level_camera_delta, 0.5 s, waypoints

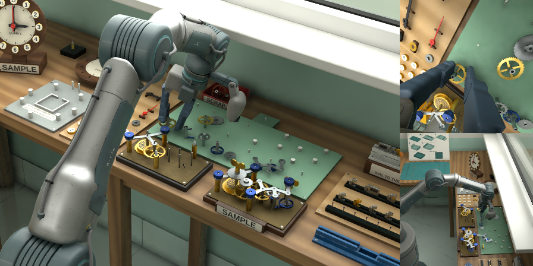R -13 920 1386, -26 96 7, 92 27 -26, 25. Base. Camera 934, 3 56 83, 100 -5 0

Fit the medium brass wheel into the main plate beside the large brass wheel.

R501437454500500500492 B500500500
